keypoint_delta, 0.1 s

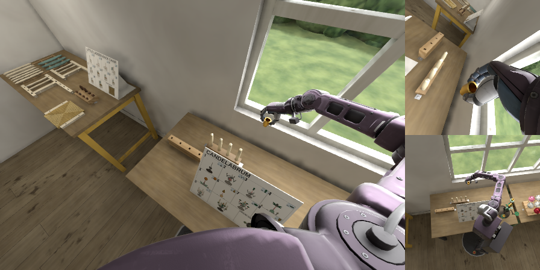R 289 496 422, 0 100 0, -68 0 73, 23, tips 12 21 105, 20 56 105, 5 56 105, -8 36 47, -18 35 43. Base. Camera 831, 0 82 57, 100 0 0

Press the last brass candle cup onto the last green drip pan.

R500500500490499511510499490t501511498i499495499m500495498r500499500l501499501 B500502487
